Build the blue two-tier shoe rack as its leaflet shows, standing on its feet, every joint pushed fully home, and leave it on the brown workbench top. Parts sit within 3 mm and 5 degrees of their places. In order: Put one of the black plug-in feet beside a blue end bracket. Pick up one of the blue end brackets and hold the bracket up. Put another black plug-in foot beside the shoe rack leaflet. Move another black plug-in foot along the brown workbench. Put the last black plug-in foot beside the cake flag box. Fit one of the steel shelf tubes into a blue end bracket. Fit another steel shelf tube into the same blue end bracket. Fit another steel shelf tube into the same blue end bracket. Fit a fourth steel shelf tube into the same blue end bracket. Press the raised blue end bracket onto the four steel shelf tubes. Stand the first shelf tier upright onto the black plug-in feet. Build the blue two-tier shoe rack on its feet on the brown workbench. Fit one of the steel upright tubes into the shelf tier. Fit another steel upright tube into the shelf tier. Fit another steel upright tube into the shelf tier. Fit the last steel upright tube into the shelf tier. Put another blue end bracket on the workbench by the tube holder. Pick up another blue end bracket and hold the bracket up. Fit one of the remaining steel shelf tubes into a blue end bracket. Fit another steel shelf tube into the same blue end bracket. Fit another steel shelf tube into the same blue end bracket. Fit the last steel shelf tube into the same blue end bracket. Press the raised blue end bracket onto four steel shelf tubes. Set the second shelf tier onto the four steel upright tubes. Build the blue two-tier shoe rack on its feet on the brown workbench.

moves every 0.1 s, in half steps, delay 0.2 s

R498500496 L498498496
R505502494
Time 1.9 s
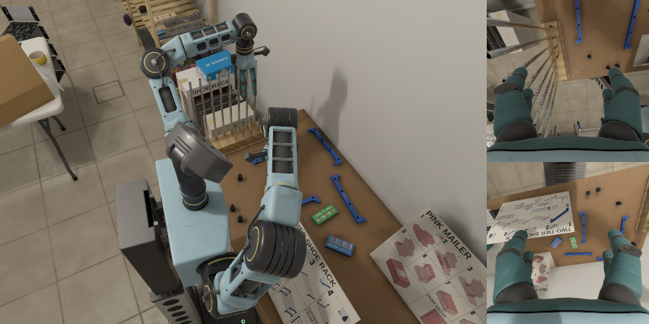C554 R520704383500600500472500596112t519434631i519566631m481566631r481434631e512651307 L499714496500600500528500404112t519566631i519434631m481434631r481566631e430672465

R518506489
R541516478
R568526467
R595538454
R616546446
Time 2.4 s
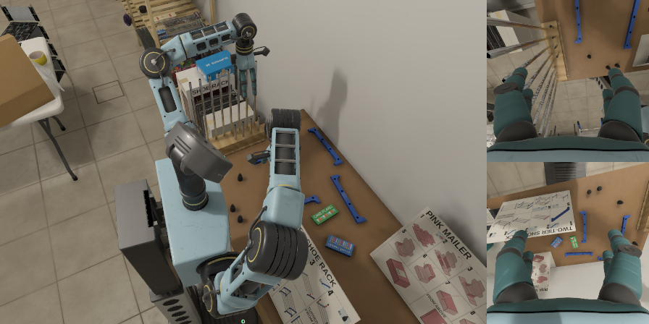C554 R524705382500600500472500596112t519434631i519566631m481566631r481434631e514652305 L499714496500600500528500404112t519566631i519434631m481434631r481566631e430672465

R620548441
R615546444
R594538453
R570528464
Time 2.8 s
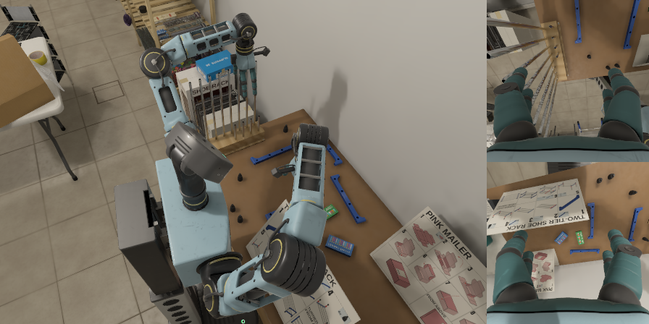C554 R542712374499600500472500596112t519434631i519566631m481566631r481434631e522657299 L499714496500600500528500404112t519566631i519434631m481434631r481566631e430672465

R544518475
hold
hold
R501500496501500499500
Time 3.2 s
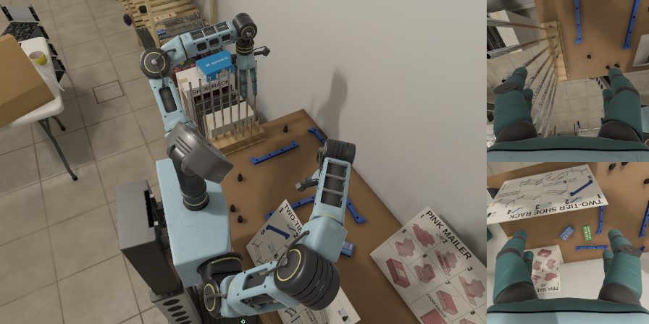C554 R554717368499600500472500596112t519434631i519566631m481566631r481434631e526659297 L499714496500600500528500404112t519566631i519434631m481434631r481566631e430672465

hold
hold
B501499499
B506490493
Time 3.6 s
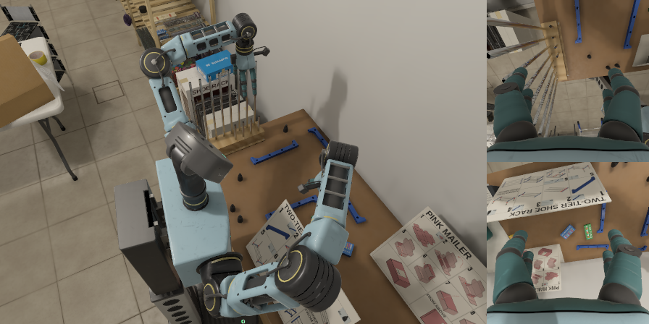C554 R554717368500600500472500596112t519434631i519566631m481566631r481434631e526659297 L499714496500600500528500404112t519566631i519434631m481434631r481566631e430672465

B513477484
B519465476
B522460473
B521463476
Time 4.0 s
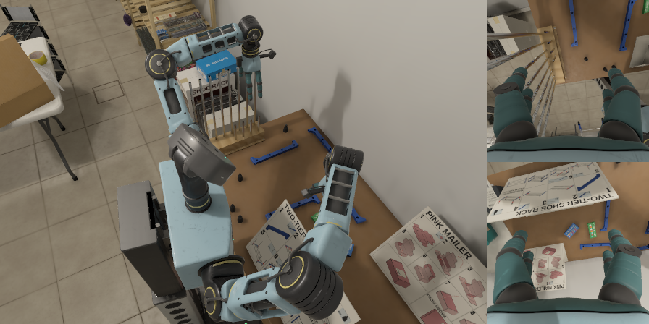C554 R563717354500600500477500597112t519434631i519566631m481566631r481434631e531660286 L514714485500600499523499403112t519566631i519434631m481434631r481566631e442672459

B514475483
B506490493
hold
hold
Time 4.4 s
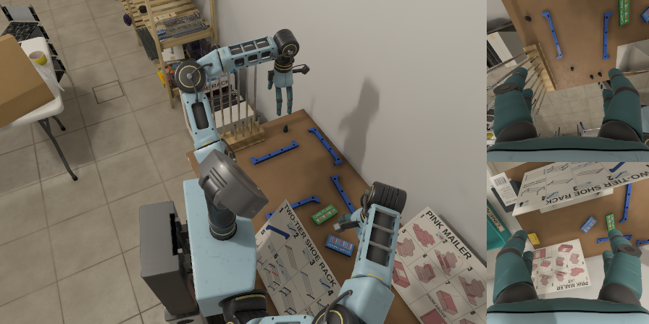C554 R572717340499600501481499598112t519434631i519566631m481566631r481434631e536659273 L529713473499600500519501402112t519566631i519434631m481434631r481566631e456672450

hold
hold
L511496486
hold
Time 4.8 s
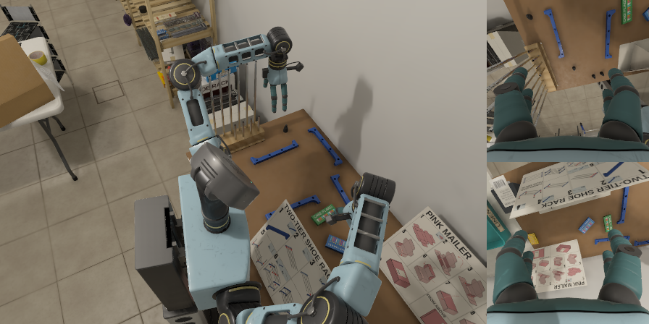C554 R570717343500600500481500598112t519434631i519566631m481566631r481434631e536659274 L527714476500600499519499402112t519566631i519434631m481434631r481566631e456672451

hold
hold
hold
hold
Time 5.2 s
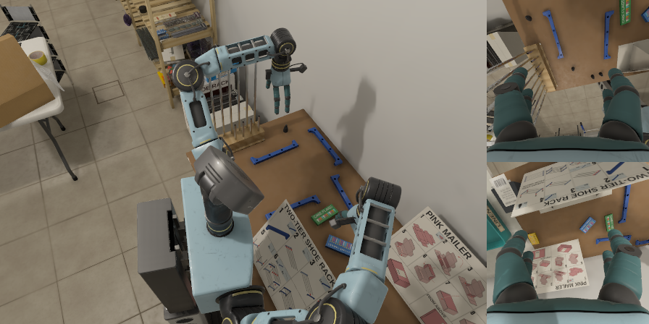C554 R571717343500600500481500598112t519434631i519566631m481566631r481434631e536659274 L527714475500600500519500402112t519566631i519434631m481434631r481566631e456672451

hold
R501500496
Lt500499500i500501500m500501500r500499500
R496498499 L498506503t500488500i500512500m500512500r500488500
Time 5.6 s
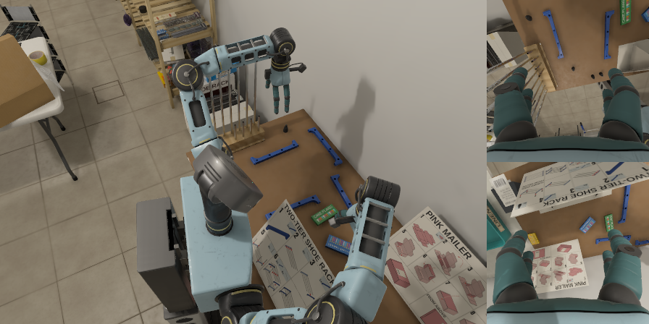C554 R571717342500600500481500598112t519434631i519566631m481566631r481434631e536659274 L528714475500600500519500402112t519566631i519434631m481434631r481566631e456672451

L501518508500502497500
L509538522499504494500t500489500i500511500m500511500r500489500
L517562535499504492500t500489500i500511500m500511500r500489500
L521586553501504488500t500489500i500511500m500511500r500489500
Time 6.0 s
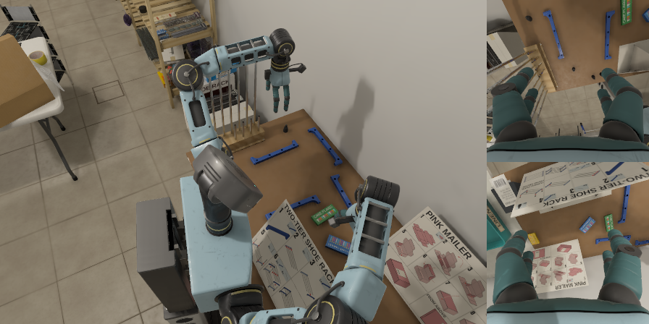C554 R571717343500600500481500598112t519434631i519566631m481566631r481434631e536659274 L528717476501600499518499402093t519554631i519445631m481445631r481555631e456673452

L525606563502502484500t500489500i500511500m500511500r500489500
L528618573504500481500t500489500i500511500m500511500r500489500
L530624577506496479500t500489500i500511500m500511500r500489500e508552533
L532626578507490478500t500489500i500511500m500511500r500489500e510550530
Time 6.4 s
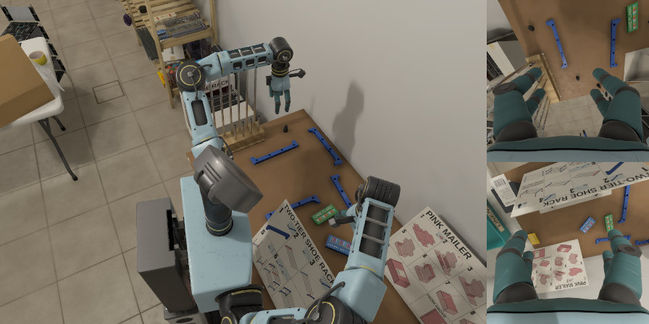C554 R571717343500600500481500598112t519434631i519566631m481566631r481434631e536659274 L533735488510600499517498402063t519538631i519459632m481459632r481541632e457681458

L530626580508484476500t500495500i500511500m500511500r500489500
L532626581509480474500t500495500i500505500m500505500r500495500
L531626583510476473500t500499499
L531626585510472473500t500493498i500507498m500507498r500493498
